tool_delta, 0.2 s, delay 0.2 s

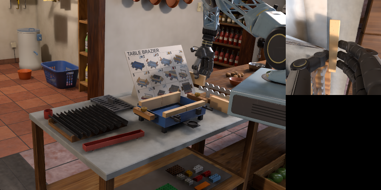R 357 500 1818, -16 98 -13, 74 21 64, 15, tips 0 -20 175, 30 19 178, 0 19 178, -30 19 178. Base. Camera 599, 2 33 94, 100 -5 0

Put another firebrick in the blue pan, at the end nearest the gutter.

R455516422499499500485t500517492i500489496m500489496r500490497 B500500500
